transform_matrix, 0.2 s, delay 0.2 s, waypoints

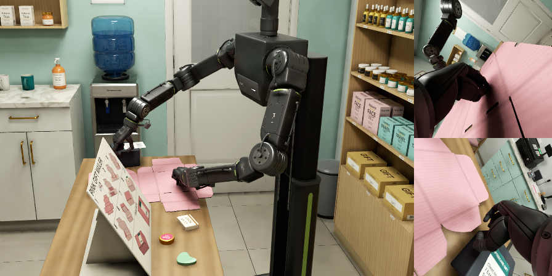R 547 -270 79, -10 -16 -98, 96 25 -14, 15, tips 14 20 90, 14 59 91, 5 37 63, -8 33 56, -18 33 50. L 368 -51 9, 19 -50 -85, 9 87 -49, 0, tips 12 -43 99, 19 -52 105, 6 -49 105, -8 -36 48, -18 -35 44. Base. Camera 802 1561 768, -30 -90 -32, -95 31 1
right matrix: -0.269 0.958 -0.103 0.547 0.954 0.250 -0.165 -0.270 -0.132 -0.143 -0.981 0.079; gripper: 0.015; thumb: 0.014 0.020 0.090; index: 0.014 0.059 0.091; middle: 0.005 0.037 0.063; ring: -0.008 0.033 0.056; little: -0.018 0.033 0.050
left matrix: -0.978 0.092 0.187 0.368 -0.014 0.868 -0.496 -0.051 -0.208 -0.488 -0.848 0.009; gripper: 0.000; thumb: 0.012 -0.043 0.099; index: 0.019 -0.052 0.105; middle: 0.006 -0.049 0.105; ring: -0.008 -0.036 0.048; little: -0.018 -0.035 0.044
base: 0.000 0.000 0.000

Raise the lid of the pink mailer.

right matrix: -0.241 0.938 -0.251 0.589 0.943 0.165 -0.288 -0.277 -0.229 -0.306 -0.924 0.056; thumb: 0.014 0.020 0.091; index: 0.014 0.058 0.091; ring: -0.008 0.033 0.055; little: -0.018 0.032 0.050
left matrix: -0.978 0.091 0.188 0.367 -0.010 0.879 -0.476 -0.052 -0.209 -0.467 -0.859 -0.007; thumb: 0.013 -0.036 0.102; index: 0.019 -0.047 0.104; middle: 0.005 -0.047 0.104
